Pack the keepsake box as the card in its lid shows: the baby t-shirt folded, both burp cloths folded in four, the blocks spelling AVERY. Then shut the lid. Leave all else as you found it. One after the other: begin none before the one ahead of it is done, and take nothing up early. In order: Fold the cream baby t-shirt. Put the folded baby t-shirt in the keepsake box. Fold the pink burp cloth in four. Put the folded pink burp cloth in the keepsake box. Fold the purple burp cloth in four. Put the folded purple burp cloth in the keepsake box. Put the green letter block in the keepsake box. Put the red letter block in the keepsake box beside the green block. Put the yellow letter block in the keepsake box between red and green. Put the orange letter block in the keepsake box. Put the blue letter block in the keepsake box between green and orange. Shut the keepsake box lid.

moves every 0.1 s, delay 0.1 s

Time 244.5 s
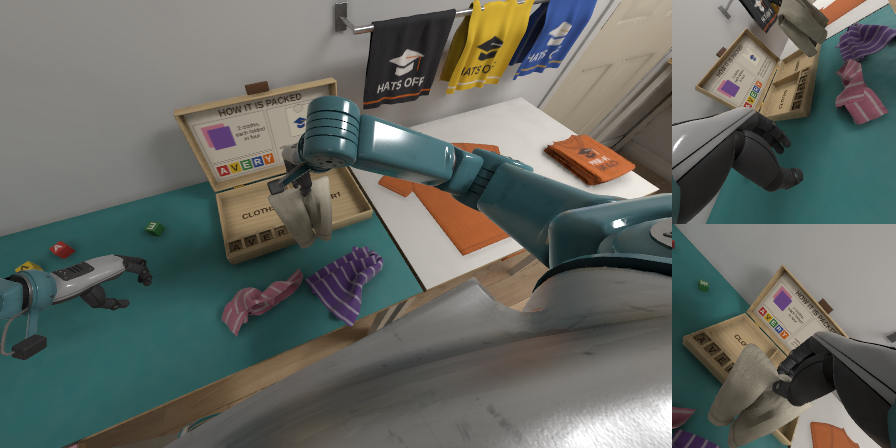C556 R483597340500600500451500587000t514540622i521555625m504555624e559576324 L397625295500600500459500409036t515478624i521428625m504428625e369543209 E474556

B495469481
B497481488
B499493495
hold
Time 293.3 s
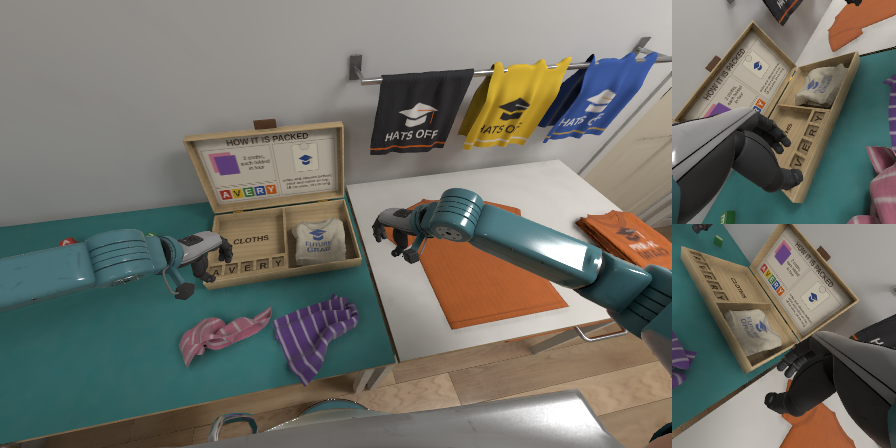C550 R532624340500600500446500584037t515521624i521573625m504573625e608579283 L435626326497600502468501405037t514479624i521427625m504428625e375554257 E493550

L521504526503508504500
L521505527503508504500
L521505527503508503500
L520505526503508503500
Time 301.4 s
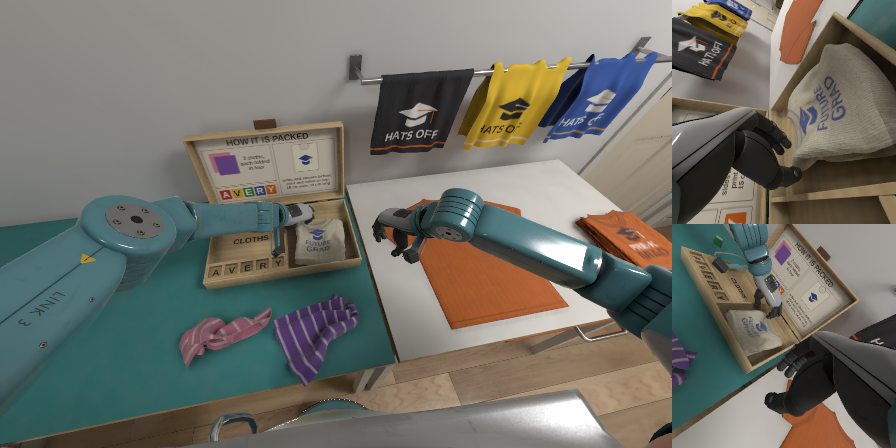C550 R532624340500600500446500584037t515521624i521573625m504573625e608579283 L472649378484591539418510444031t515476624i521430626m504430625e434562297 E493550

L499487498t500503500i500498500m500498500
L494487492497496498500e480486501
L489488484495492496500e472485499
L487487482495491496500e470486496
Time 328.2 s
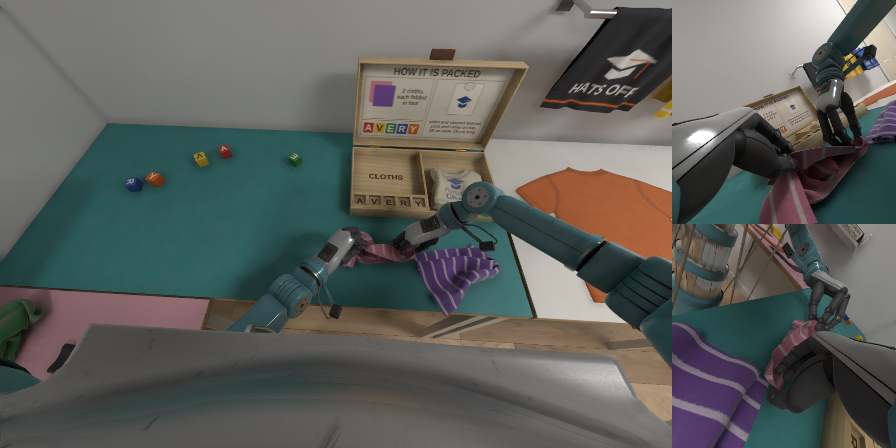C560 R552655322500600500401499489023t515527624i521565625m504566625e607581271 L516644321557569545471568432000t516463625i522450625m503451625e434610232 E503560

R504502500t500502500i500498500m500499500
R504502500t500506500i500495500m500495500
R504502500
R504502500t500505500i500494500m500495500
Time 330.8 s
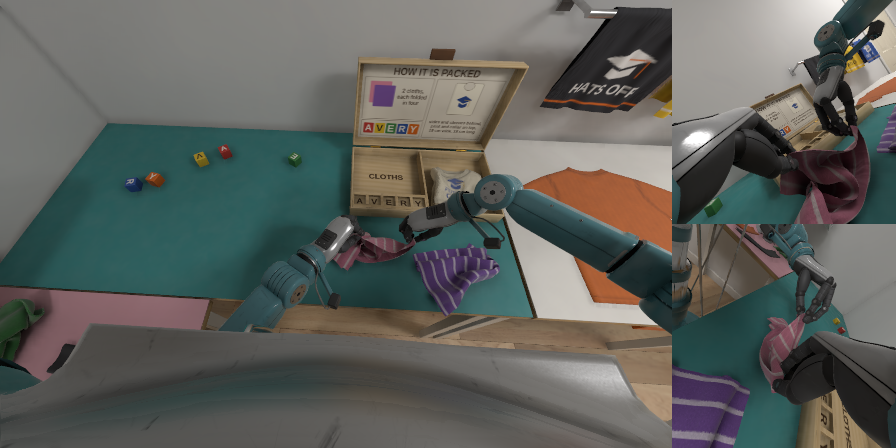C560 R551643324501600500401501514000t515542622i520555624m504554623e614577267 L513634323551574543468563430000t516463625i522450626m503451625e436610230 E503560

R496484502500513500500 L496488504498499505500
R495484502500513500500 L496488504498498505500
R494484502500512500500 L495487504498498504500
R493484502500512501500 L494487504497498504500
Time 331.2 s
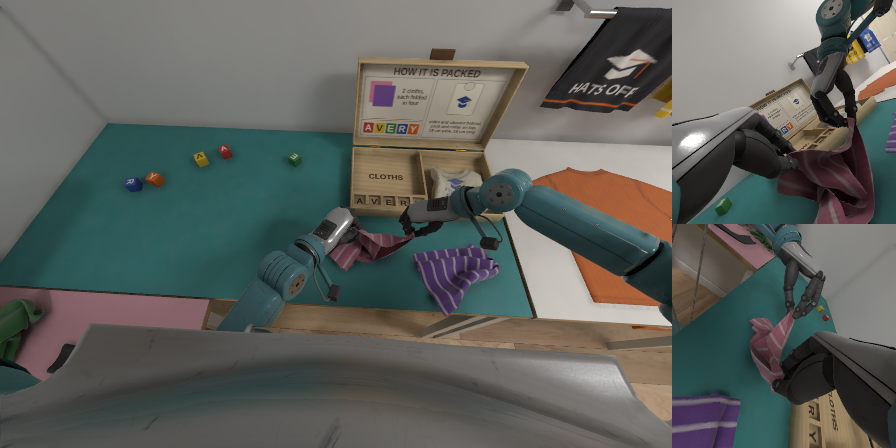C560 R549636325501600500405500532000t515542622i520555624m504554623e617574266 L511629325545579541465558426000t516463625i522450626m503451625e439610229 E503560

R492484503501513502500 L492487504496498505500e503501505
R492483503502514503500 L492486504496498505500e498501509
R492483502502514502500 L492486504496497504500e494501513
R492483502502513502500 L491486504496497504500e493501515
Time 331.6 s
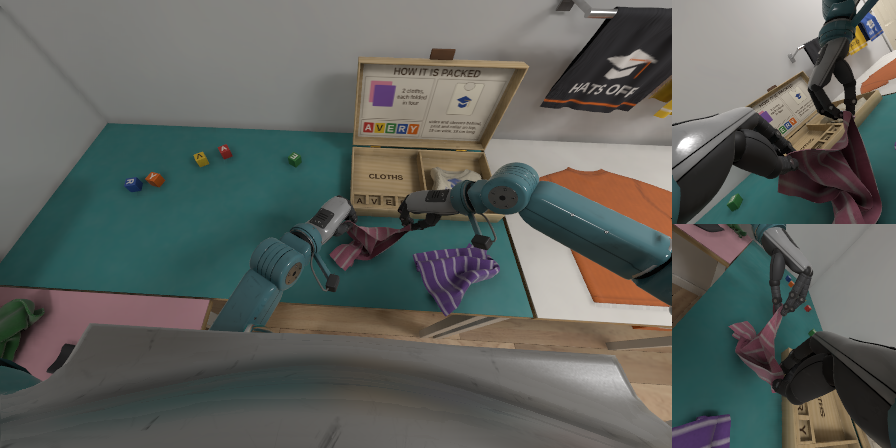C560 R546629326498600502413497550000t515542622i520555624m504554623e618573264 L508624326538584538463552423000t516463625i522450626m503451625e441610231 E503560

R491483503502513502500 L491487504496497504500e492501517
R491483503501513502500 L491487505496498504500e491500520
R491483502501513502500 L491487505496498505500e491499522
R491483502502513502500 L491486504496497505500e491498523
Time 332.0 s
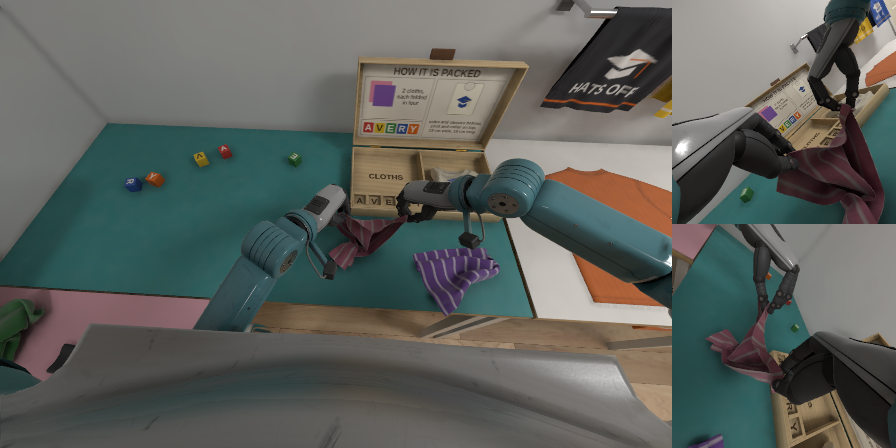C560 R542621327496600505425494566000t515542622i520555624m504554623e618574264 L504618328532588534464545418000t516463625i522450626m503451625e437610238 E503560

R491483502502513502500 L491486504496497504500e490497525
R491483503502513502500 L491486504496498504500e490496526
R491483503502514502500 L491487504496498505500e490495527
R490483503502514502500 L490487505496497505500e491493527
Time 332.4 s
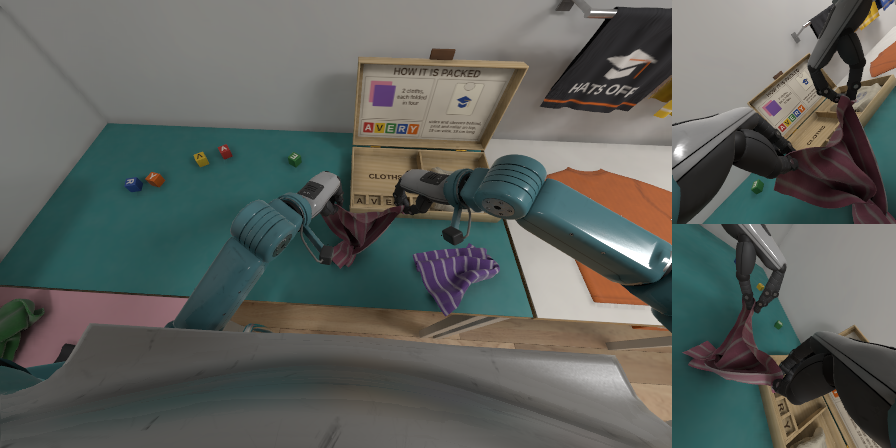C560 R538614329495599509439490579000t515542622i520555624m504554623e615577265 L500612330524592530464537414000t516463625i522450626m503451625e433609249 E503560

R488484503502513502500 L489487506496497504500e495494523
R486486505501511501500 L487487507496497503500
R483487506501509500500e481506518 L484488507496497503500
R481487507501508500500 L482488508497497503500
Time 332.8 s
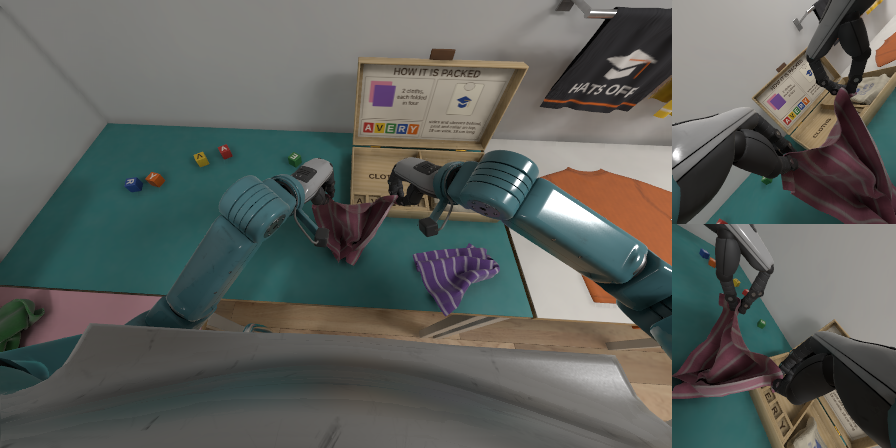C560 R533607330494599512456486589000t515542622i520555624m504554623e609581269 L494607332517595525466530411000t516463625i523450626m503453625e430607259 E503560

R480488507501508500500 L480488508497496503500
R480489508501508500500 L480488508497496503500
R480489508501508500500 L481488509497497504500
R480489508501508500500 L481488509497497504500
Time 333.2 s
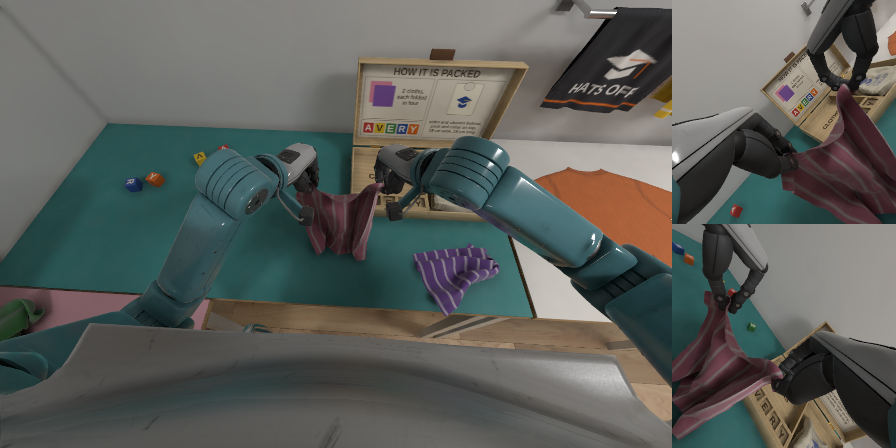C560 R524602334495599515467485593000t515542622i520555624m504554623e598584277 L486602335512597522470524408000t516463625i523450626m503453625e429605264 E503560

R480488508501508500500 L480489509497496503500
R480489508501508501500 L480489508497496503500
R481489507501508501500 L481489508498497503500
R488493504 L488493505499498502500
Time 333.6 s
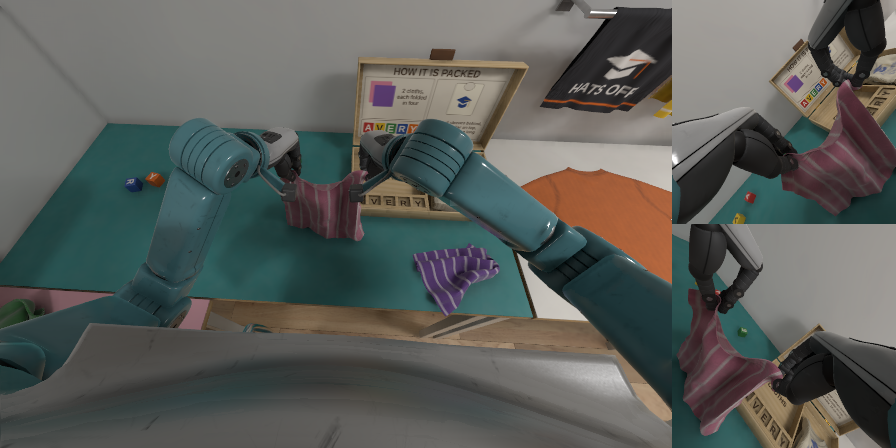C560 R516597337497599516479483596000t515543622i520555624m504554623e586585284 L477597339506598518474519405000t516462625i523450626m503453625e428602271 E503560

hold
hold
R501500500500500500500
hold
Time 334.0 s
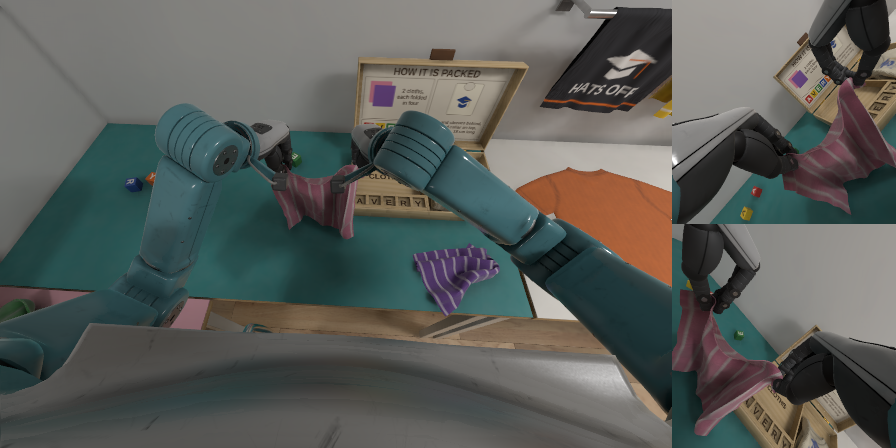C560 R513595338497599517483483597000t515543622i520555624m504554623e581584286 L474595340504598517475517405000t516462625i523450626m503453625e427601273 E503560

hold
hold
hold
hold
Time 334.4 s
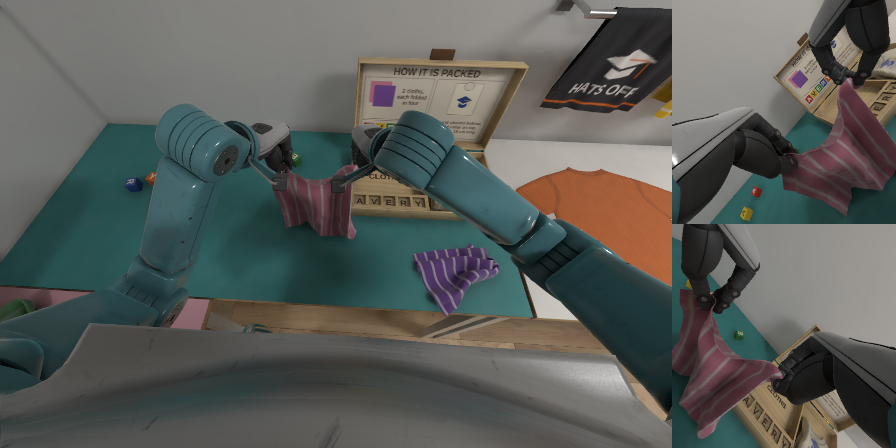C560 R513595338497599517483483597000t515543622i520555624m504554623e581584286 L474595340504598517475517405000t516462625i523450626m503453625e427601273 E503560

hold
hold
hold
hold
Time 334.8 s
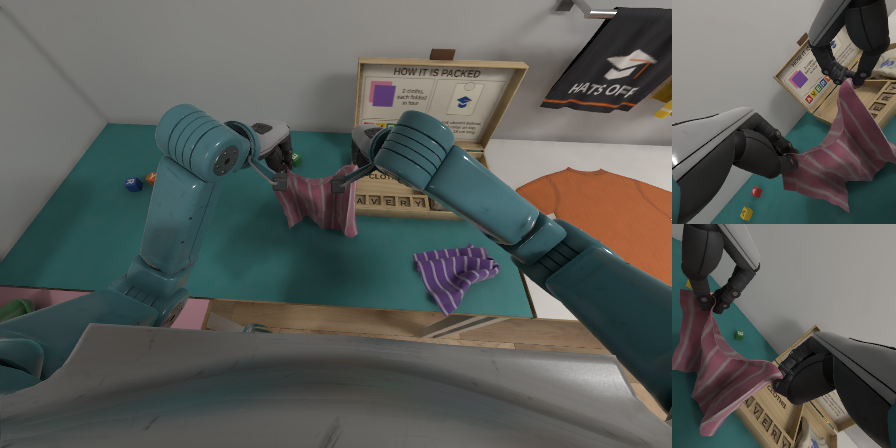C560 R513595338497599517483483597000t515543622i520555624m504554623e581584286 L474595340504598517475517405000t516462625i523450626m503453625e427601273 E503560

hold
hold
hold
hold
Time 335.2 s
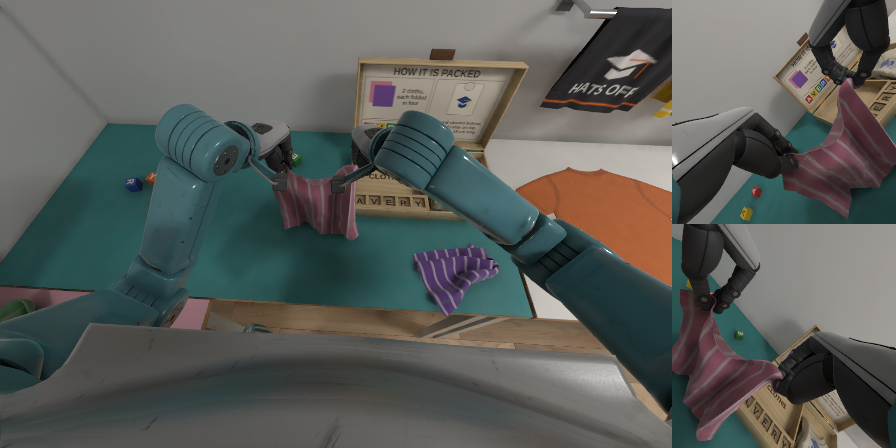C560 R513595338497599517483483597000t515543622i520555624m504554623e581584286 L474595340504598517475517405000t516462625i523450626m503453625e427601273 E503560

hold
hold
hold
hold
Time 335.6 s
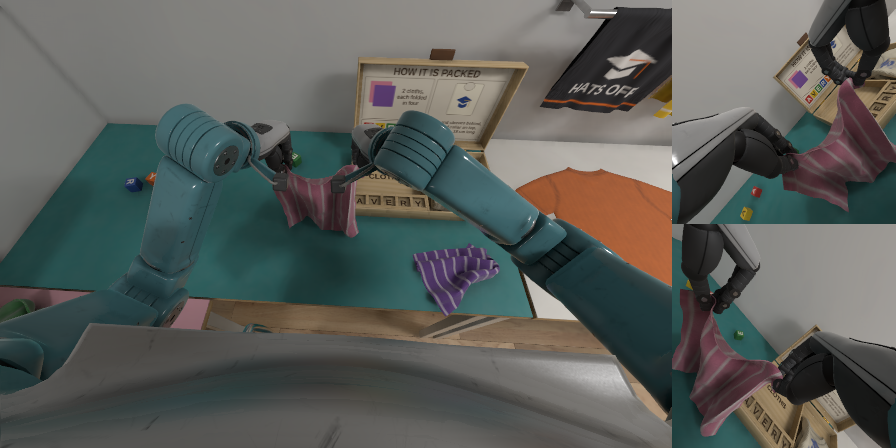C560 R513595338497599517483483597000t515543622i520555624m504554623e581584286 L474595340504598517475517405000t516462625i523450626m503453625e427601273 E503560

hold
hold
hold
hold
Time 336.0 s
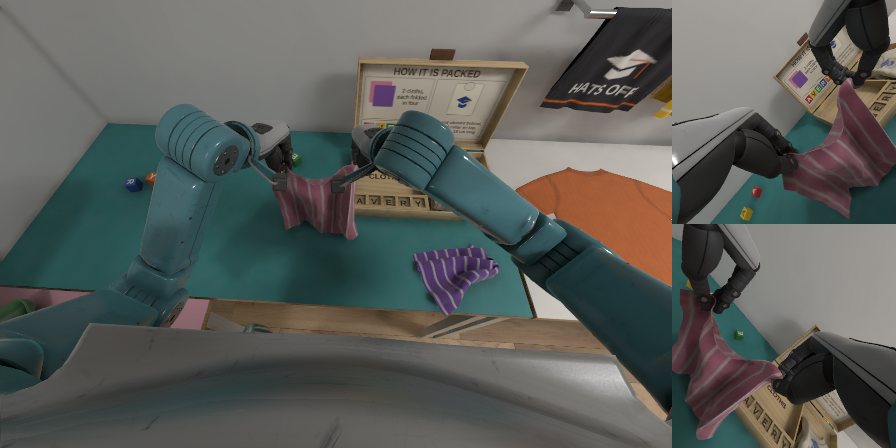C560 R513595338497599517483483597000t515543622i520555624m504554623e581584286 L474595340504598517475517405000t516462625i523450626m503453625e427601273 E503560

hold
hold
hold
hold
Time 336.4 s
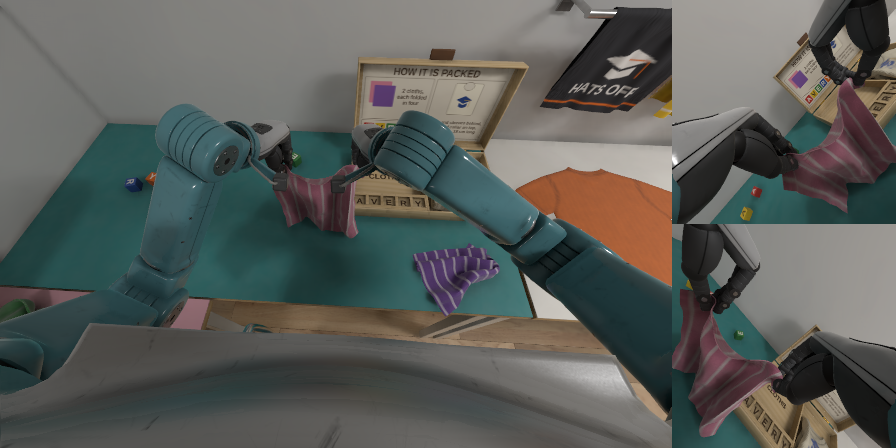C560 R513595338497599517483483597000t515543622i520555624m504554623e581584286 L474595340504598517475517405000t516462625i523450626m503453625e427601273 E503560

hold
hold
hold
hold
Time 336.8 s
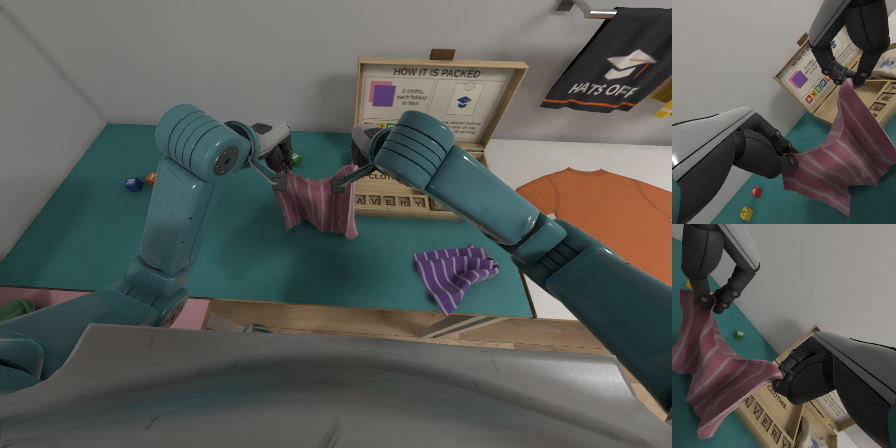C560 R513595338497599517483483597000t515543622i520555624m504554623e581584286 L474595340504598517475517405000t516462625i523450626m503453625e427601273 E503560

hold
hold
hold
hold
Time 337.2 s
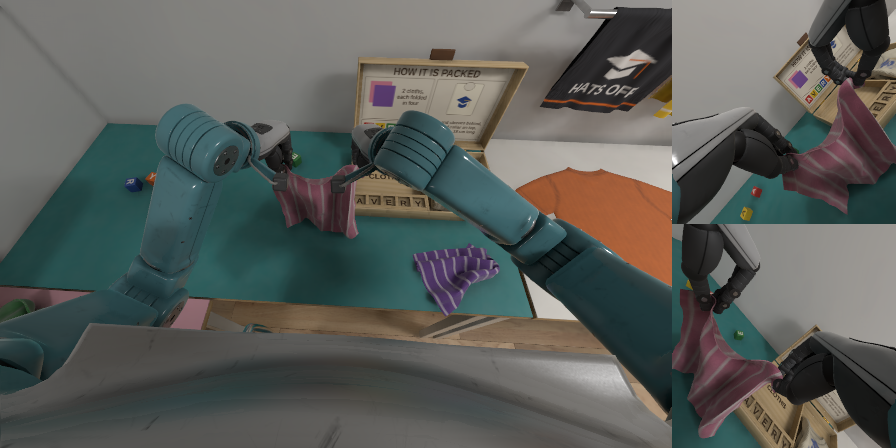C560 R513595338497599517483483597000t515543622i520555624m504554623e581584286 L474595340504598517475517405000t516462625i523450626m503453625e427601273 E503560

R494498507500501500500 L493498507500499500500
R489496514500502500500 L485496515500498500500
R486495517500502500500 L481495518
R486495517500502500500 L481495517500498500500
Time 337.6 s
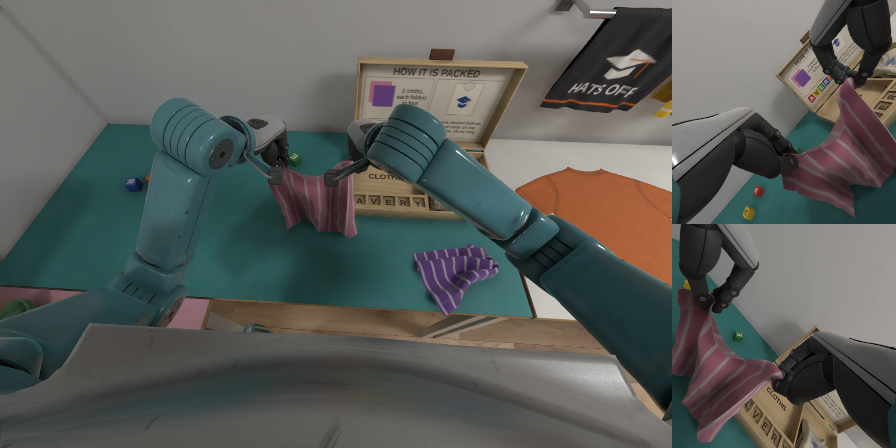C560 R510594341497599517485483597000t515543622i520555624m504554623e578583288 L471594343504598517476517404000t516462625i523450626m503453625e425600274 E503560

R487495517500502500500 L482495517500498500500
R487495517500502500500 L482495517500498500500
R487495517501502500500 L482496517500498500500
R487495517501502500500 L482496517500498500500
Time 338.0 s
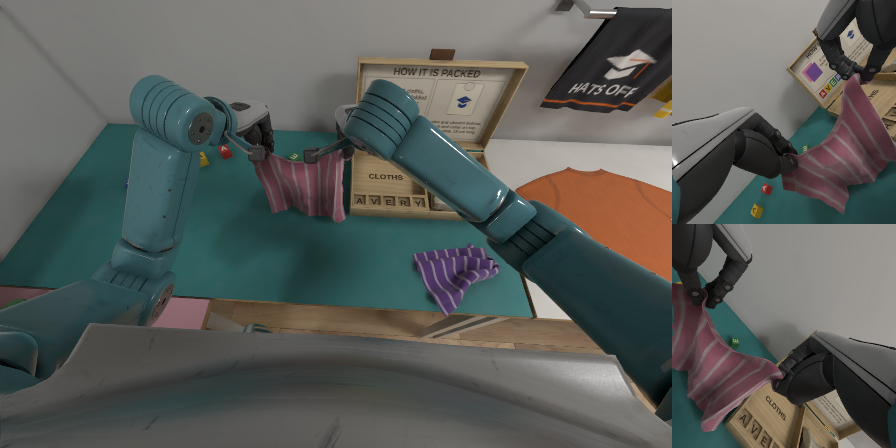C560 R505592348498599516488484598000t515543622i520555624m504554623e570580292 L463592350504599517479517404000t516462625i523450626m503453625e422597277 E503560

R488496517500502500500 L483496518500498500500
R489496518500502500500e487489509 L485496519
R491497519 L487497519501499500500
R493498520 L490498520
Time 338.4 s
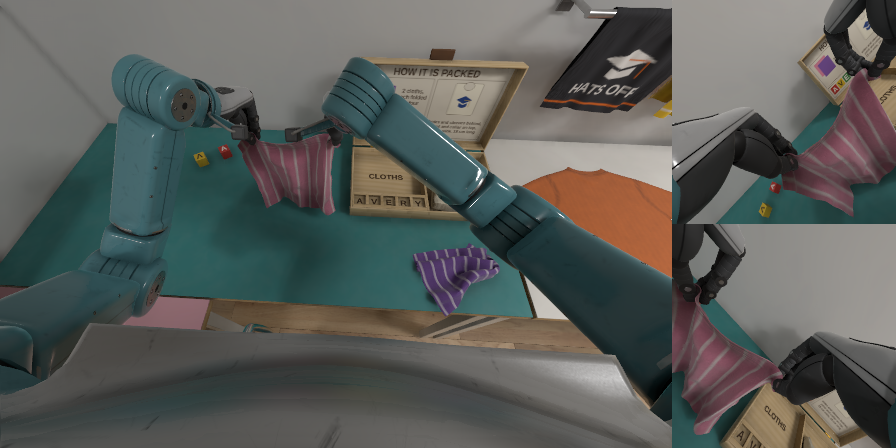C560 R499590356499599517491483598000t515543622i520555624m504554623e564576296 L456590358503599517481517403000t516462625i523450626m503453625e420594281 E503560

R494499521 L492499521
R495500522 L493500522
R495500522 L494500522
R496500522 L494500522
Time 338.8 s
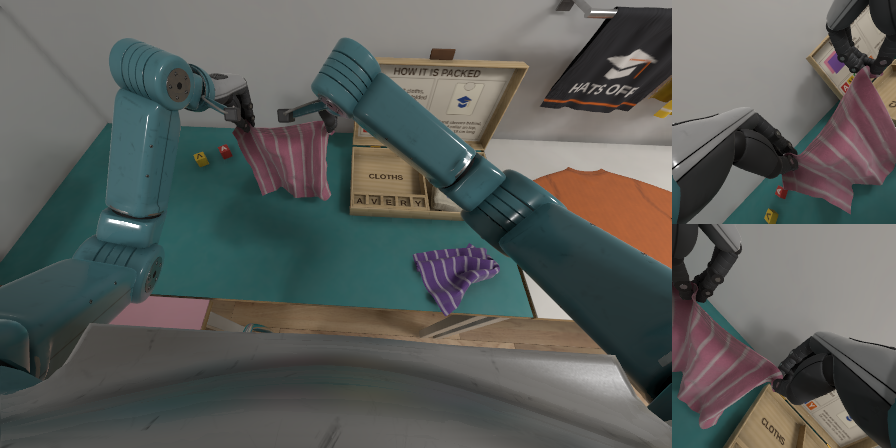C560 R496590365499599517491483598000t515543622i520555624m504554623e559572298 L452590367503598517482517403000t516462625i523450626m503453625e419590285 E503560

R496500522e494485507 L494500522
R496500521e496481509 L494500522500500500500
R496500519e496481508 L495500520
R496502516e496483506 L496502516
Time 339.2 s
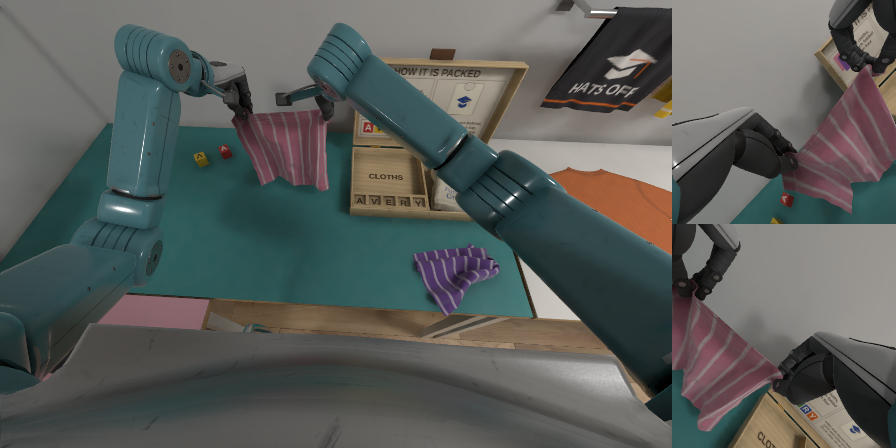C560 R495590374499599517491483598000t515543622i520555624m504554623e556566302 L449590377503599517482517403000t516462625i523450626m503453625e420586290 E503560

R497504511e498488504 L497504511
R499505506e500494502 L498505506
R500506502e502498501 L499506502
R500507499e503499500 L499507499
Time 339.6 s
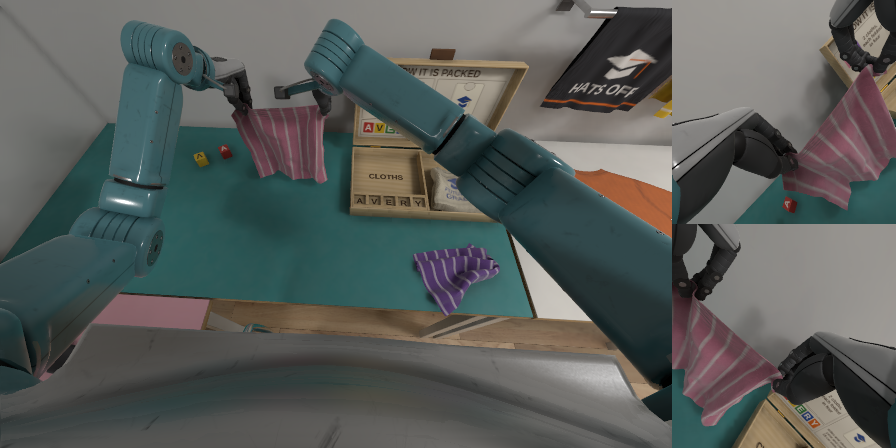C560 R493591380499599517491483598000t515543622i520555624m504554623e554560304 L448591382503599517482517403000t516462625i523450626m503453625e421584292 E503560

R500508498e504500500 L499508498
R500507498e504500500 L500507498
Re503500500 L500505498
hold
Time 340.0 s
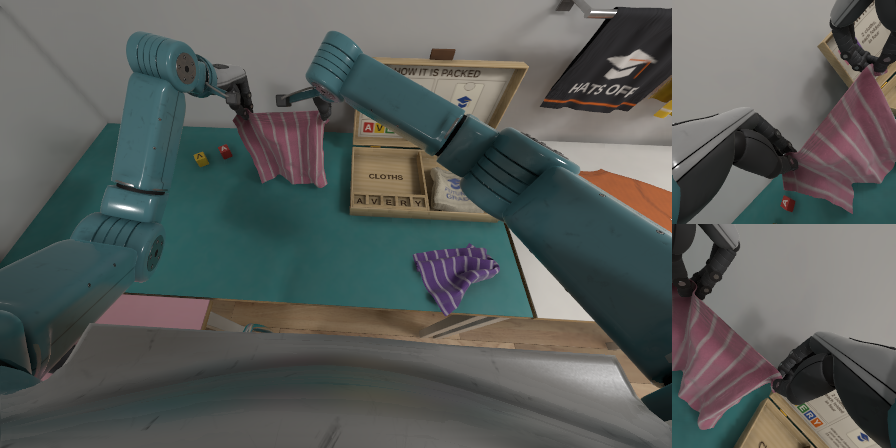C560 R493595379499599517491483598000t515543622i520555624m504554623e555560304 L447594381503598517482517403000t516462625i523450626m503453625e421586290 E503560

hold
hold
R500505493 L500504494
R499509486 L499508487
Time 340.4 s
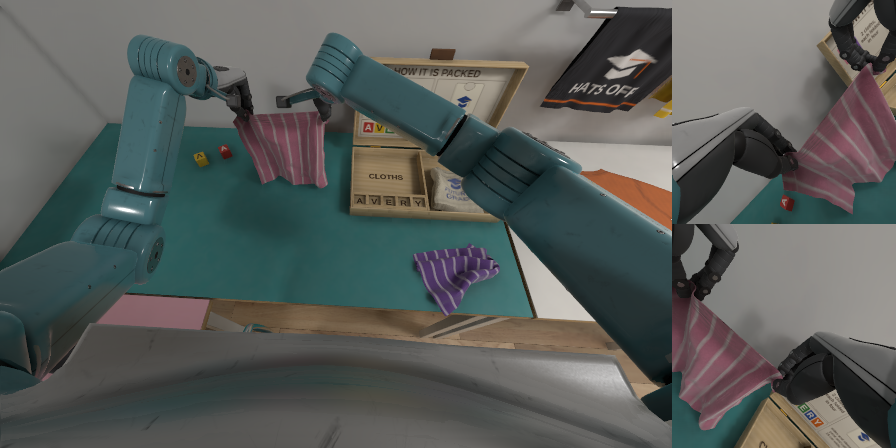C560 R493595379499599517491483598000t515543622i520555624m504554623e556560304 L447595381503598517482517403000t516462625i523450626m503453625e421586290 E503560

R499511483 L499510483
R499510484 L499510483
R499511484 L499511484
R499510484 L499511485
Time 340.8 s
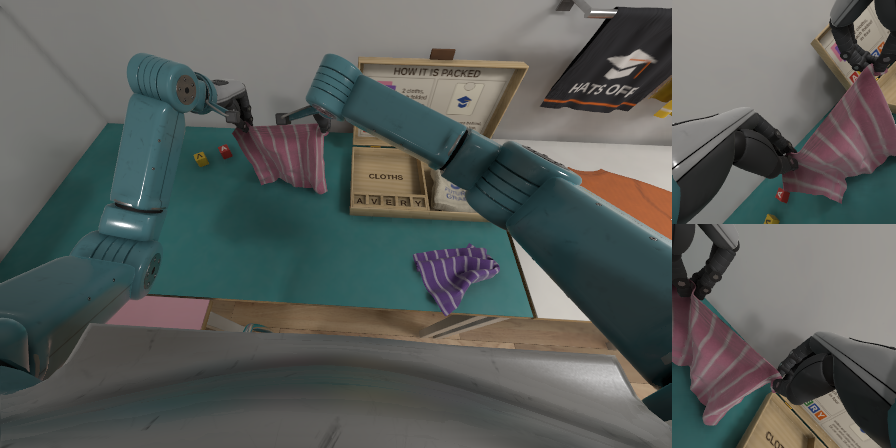C560 R493599373499599517491483598000t515543622i520555624m504554623e559564302 L447598375503598517482518403000t516462625i523450626m503453625e419591284 E503560

R499511483 L499511484
R499510484 L499510484
R499511484 L499510484
R499511484e506507496 L499511484499500500500
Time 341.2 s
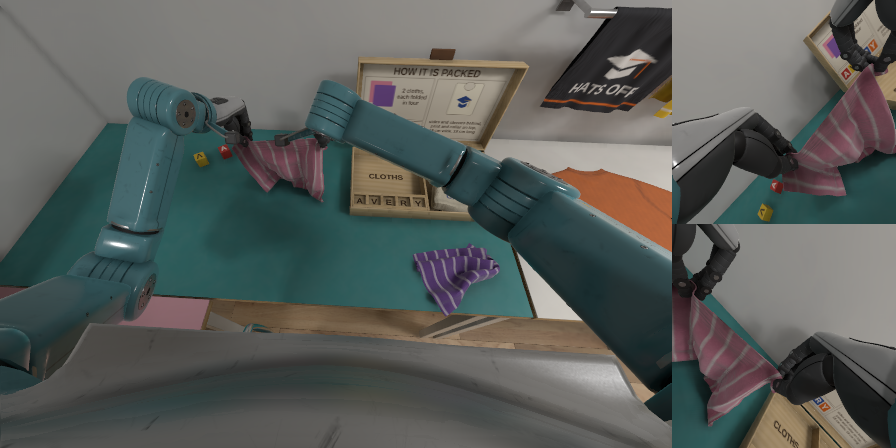C560 R493603365499599517491483598000t515543622i520555624m504554623e561569300 L447603368503598517482518403000t516462625i523450626m503453625e417595278 E503560

R499512484e506507496 L499512484
R499512484e504508495 L499512484
R499512484e504509494 L499513485
R499513484499500500500 L499513485499500500500
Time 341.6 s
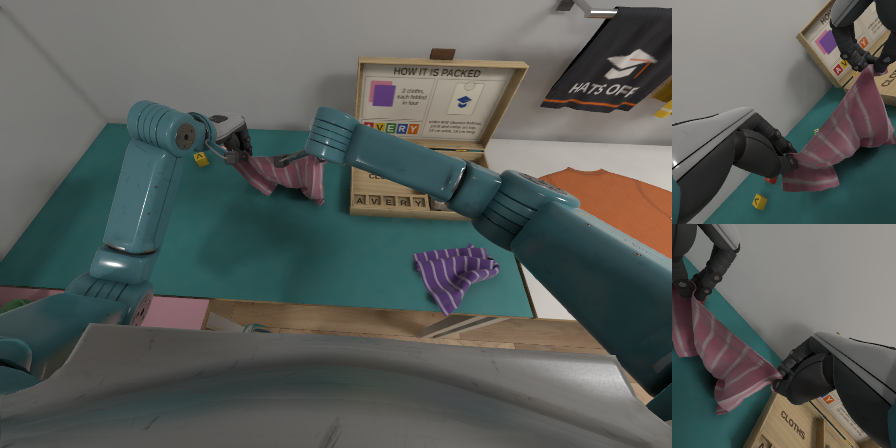C560 R492608359499598517491483598000t515543622i520555624m504554623e563572298 L446608361503599517482517403000t516462625i523450626m503453625e415598270 E503560

R500513485 L499513484
R499513485499500500500 L499513484
R499513484 L499513484499500500500
R499513484499500500500 L499513484
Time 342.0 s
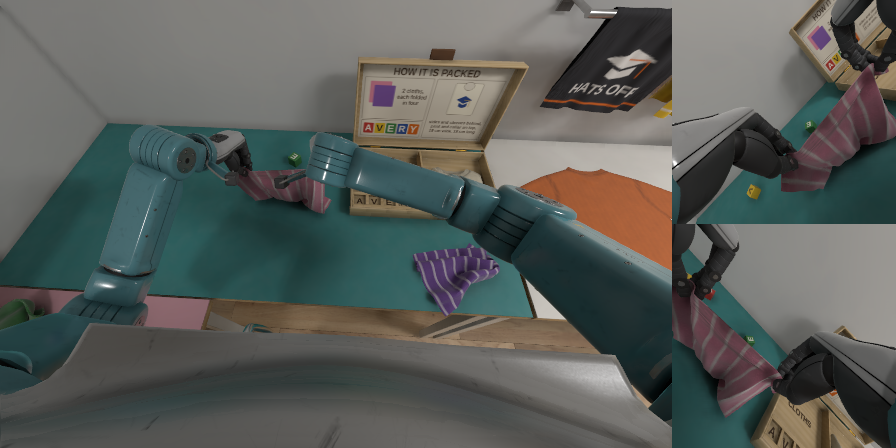C560 R492614352499599516491484598000t515543622i520555624m504554623e564577295 L446614354503599516482516403000t516462625i523450626m503453625e413601263 E503560

R499513485 L499513485
R499513485 L499513485
R499513484499500500500 L499513484499500500500
R499513484 L499513484
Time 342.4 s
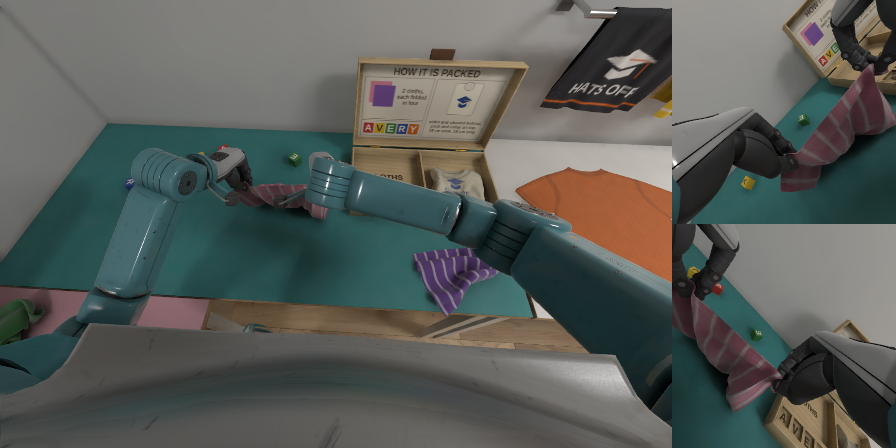C560 R492620345498599515491484598000t515543622i520555624m504554623e565581293 L446619347503599515482516403000t516462625i523450626m503453625e412603255 E503560

R500513485e502506495 L499513484499500501500
R500513484e502506495 L500513485
R499513484499500500500e501507494 L500513484
R499513484 L499513484499500500500
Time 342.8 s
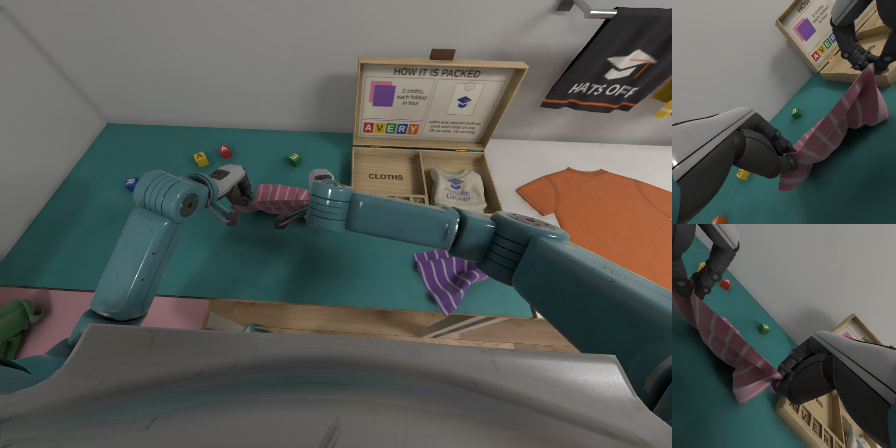C560 R491625338499599515491485598000t515543622i520555624m504554623e566584290 L445625340503599514482514403000t516462625i523450626m503453625e411604247 E503560

R499513484 L499513484
R499514483499500500500 L499514483499500500500
R499515483 L499515483
R499514483 L499515483499500500500
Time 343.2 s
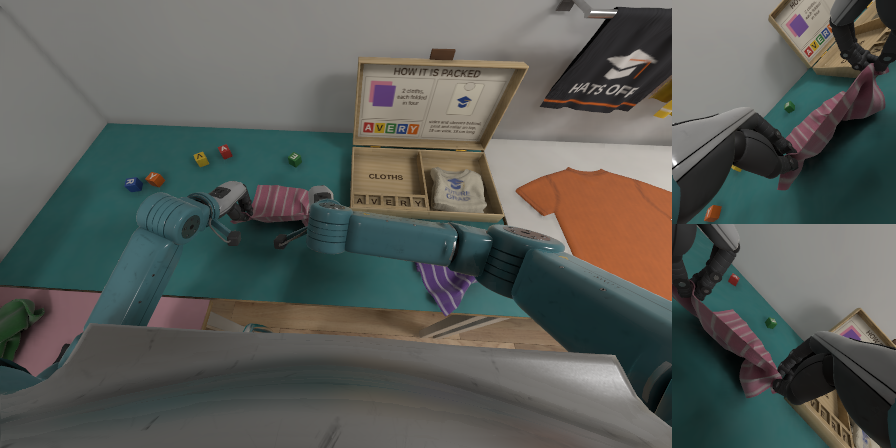C560 R491631331498599513491487599000t515543622i520555624m504554623e567588286 L445631333503599513482513403000t516462625i523450626m503453625e411604239 E503560

R499514483499500500500 L499514483
R499514483 L499514483499500500500
R499515483e499506493 L499515483
R499515483499500500500e499506494 L499515483499500500500
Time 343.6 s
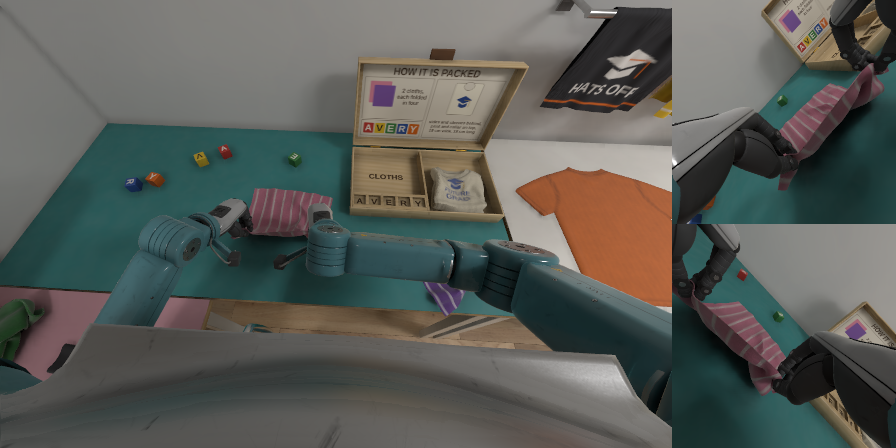C560 R491637323498599512491488599000t515543622i520555624m504554623e567591282 L445637326503599512482512402000t516462625i523450626m503453625e410603231 E503560

R500514483e499507492 L499514483
R499514483499500499500e499507491 L499514483499500500500
R499513484e498506492 L499513483
R499512485499500500500 L499512485
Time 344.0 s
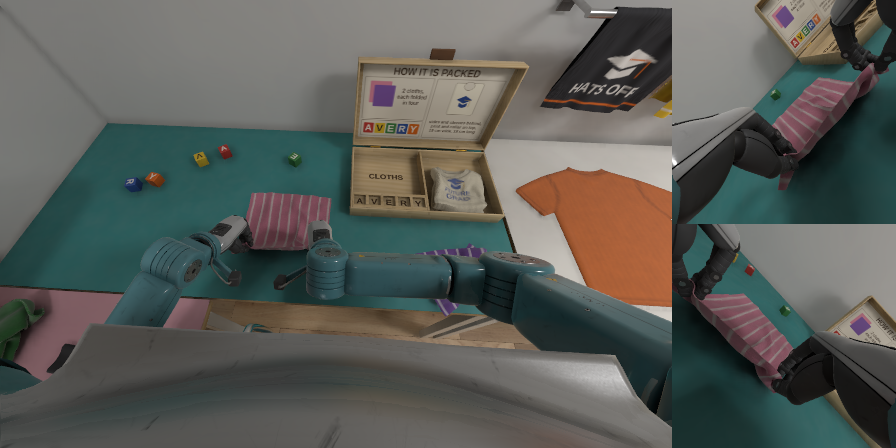C560 R490644316499599511491489599000t515543622i520555624m504554623e566594279 L444643318503599511482511402000t516462625i523450626m503453625e410602223 E503560

R499510487 L499510488499500501500
R499508490 L500509490
R499507492499500500500 L500507491
R500506492 L500505492
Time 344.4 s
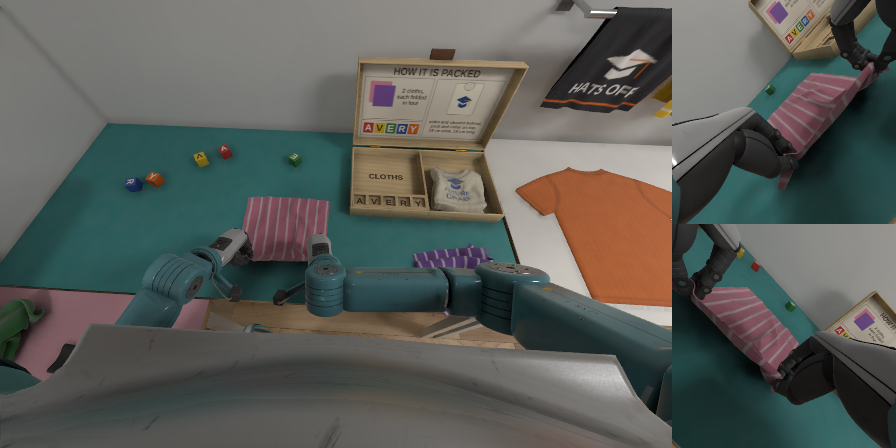C560 R490648310499599510491489599000t515543622i520555624m504554623e566596276 L444648313502600510482510402000t516462625i523450626m503453625e411601217 E503560

R500505493 L500504493499500500500
R500504493 L500505493
R499505493499500500500 L499505493
R499505493 L499505493
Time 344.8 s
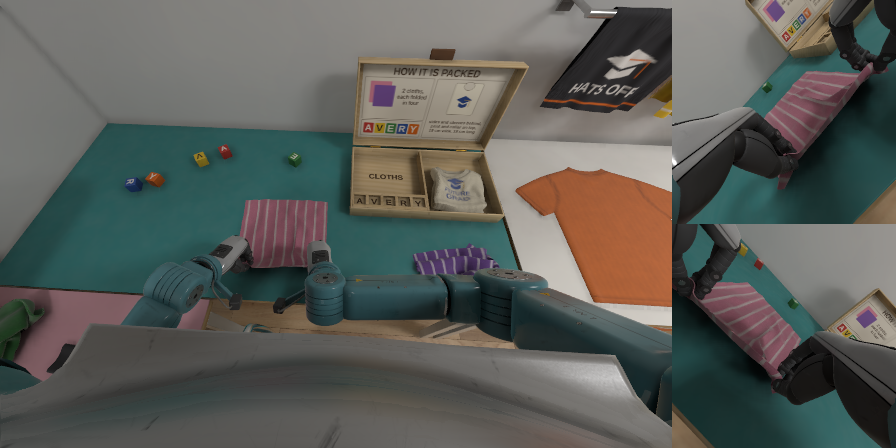C560 R490650307499600510491490599000t515543622i520555624m504554623e566598274 L444650309502600509482509402000t516462625i523450626m503453625e411600215 E503560

hold
L500501499
R500500500
hold
R500499500 L500499500
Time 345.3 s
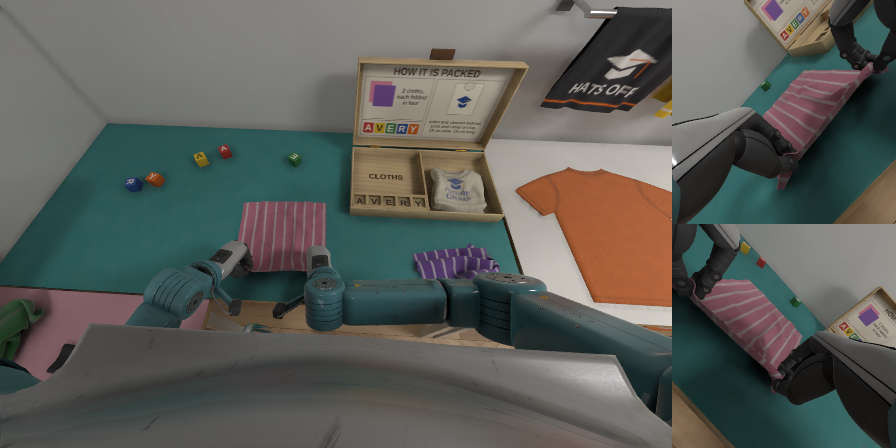C560 R490652305499600509491491599000t515543622i520555624m504554623e566598273 L444651307502600509482509402000t516462625i523450626m503453625e411599213 E503560

R500493501499500500500 L500494501499500500500
R500488502 L500488502498500500500
R500486503498500499500e500495508 L500486503498499500500
R500486504e500494509 L500486504
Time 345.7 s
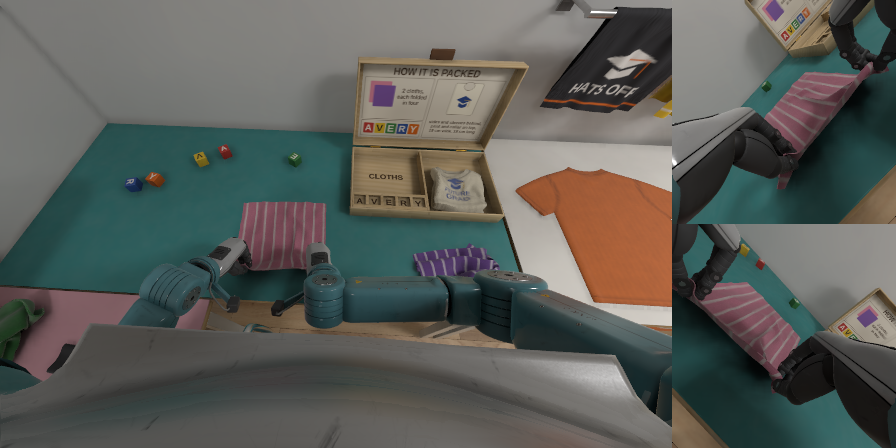C560 R490648306499600508491492599000t515543622i520555624m504554623e566598274 L444648308502600507482507402000t516462625i523450626m503453625e410599214 E503560

R500486506498500500500 L500486505499500500500
R500486507 L500487506498500501500
R500487508499500500500 L500487508
R500488510498500500500 L500488509498499500500
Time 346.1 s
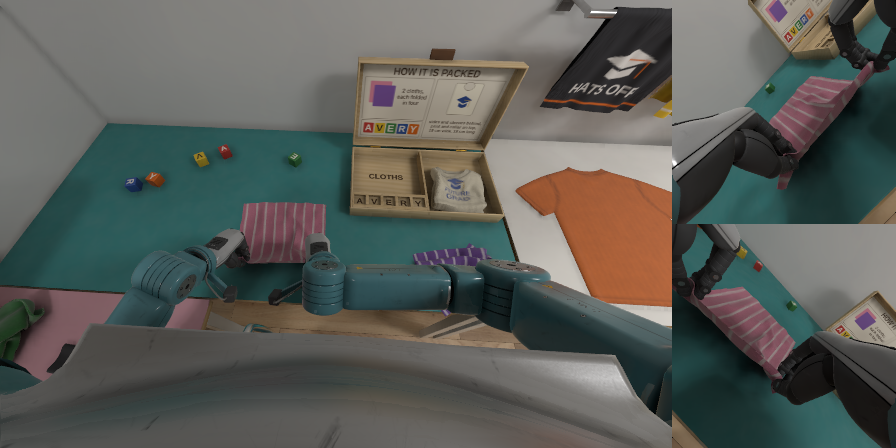C560 R490642308499600505491495599000t515543622i520555624m504554623e566596277 L444642310501600505483505402000t516462625i523450626m503453625e409600217 E503560

R499488511 L500489510
R499488512499499500500 L500489511499500500500
R500489513499499500500 L500490512499500501500
R500491514498500500500 L500491513498499501500
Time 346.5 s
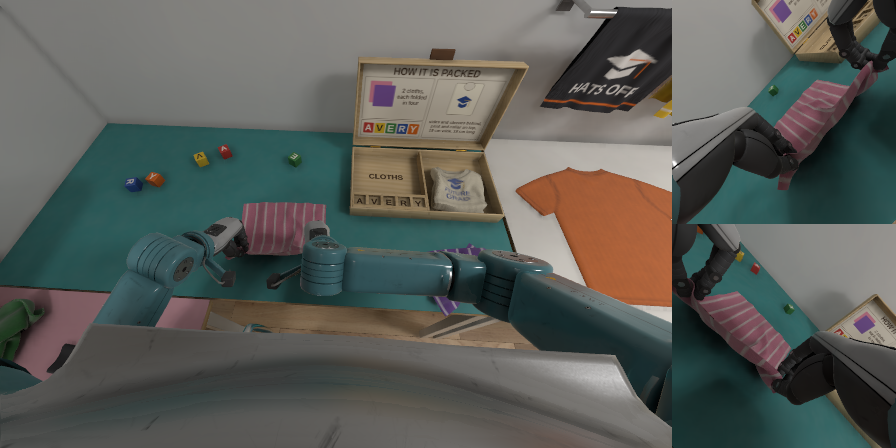C560 R490637313499600503490497599000t515543622i520555624m504554623e566593280 L444637315501600503483503401000t516462625i523450626m503453625e409602224 E503560

R500492515 L500492514
R500492516499500499500 L500492515499500500500
R500493516499500499500e498491510 L499494516498500500500
R499495517498499500500 L499495516
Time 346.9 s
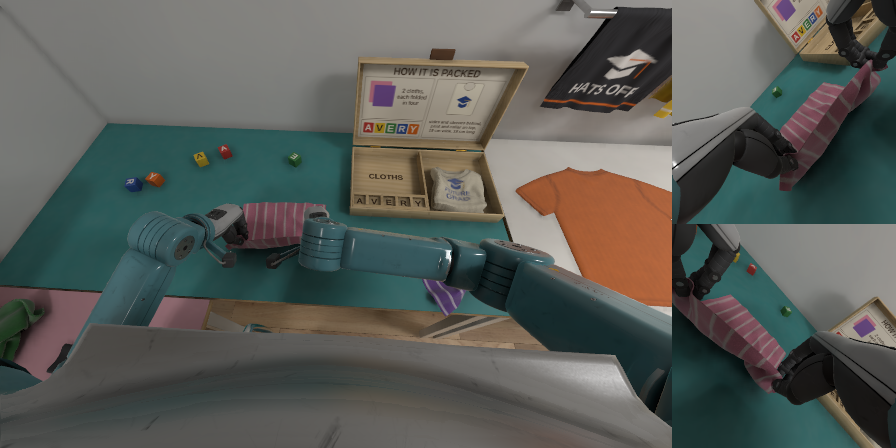C560 R489633319500600501490499599000t515543622i520555624m504554623e565591283 L444634321500600500484500401000t516462625i523450626m503453625e410603232 E503560

R499496518 L500496516499499500500
R500497518499500500500 L500497516499499500500
R500498518499500500500 L500498517
R499499518498500500500 L500499518498500500500
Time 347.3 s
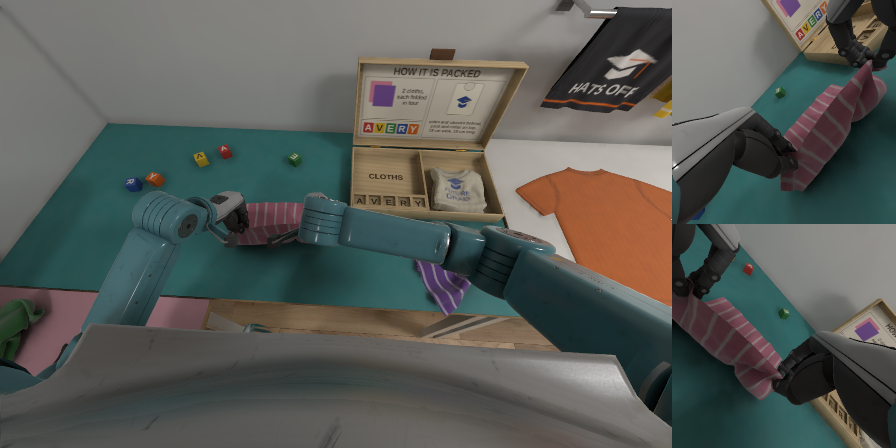C560 R489632327500600499489501599000t515543622i520555624m504554623e564588287 L443632328500600498485498401000t515462625i523450626m503453625e411604240 E503560

R500500519 L499500517
R500501519499500500500 L499501517499499501500
R500502518499500500500 L500503517499499501500
R499504518499499500500 L500504517
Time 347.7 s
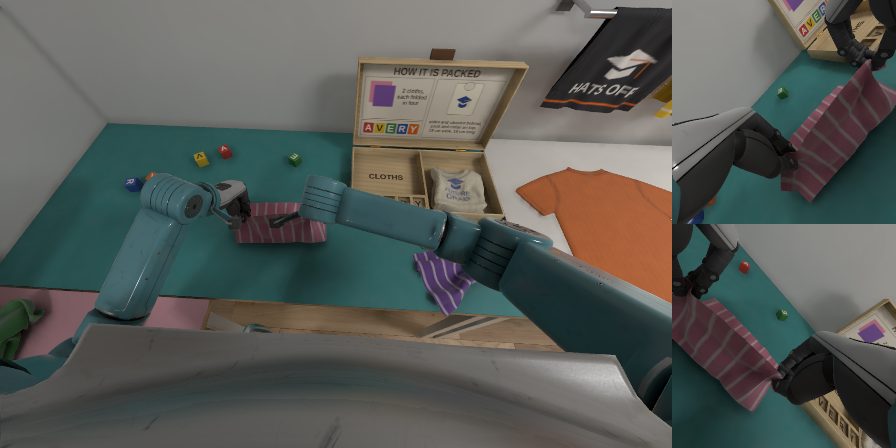C560 R489632335501600496489504599000t515543622i520555624m504554623e562585289 L443633335499600496486496401000t515462625i523450626m503453625e412604248 E503560

R499505518499499500500 L499504517499500500500
R500506517499500500500 L499505516498500500500
R500507516498500500500 L500507515
R500508516e493493505 L500508515499499500500
